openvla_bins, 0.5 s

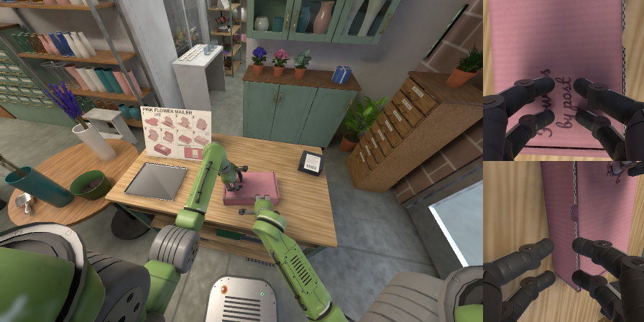R 84 191 694, 3 4 100, 4 -100 4, 16, tips 18 -16 146, 18 16 146, -18 16 147, -18 -17 147. L -20 109 779, 31 54 78, -5 83 -55, 17, tips 18 17 146, 18 -16 146, -18 -17 146, -18 21 148. Base. Camera 766, 0 -65 -76

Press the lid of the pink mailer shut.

149 130 112 134 128 127 33 128 128 128 128 128 128 128 128 128 128 128 128 128 137 134 128 128 128 35 128 128 128 128 128 128 128 128 128 128 125 128 128 128 128
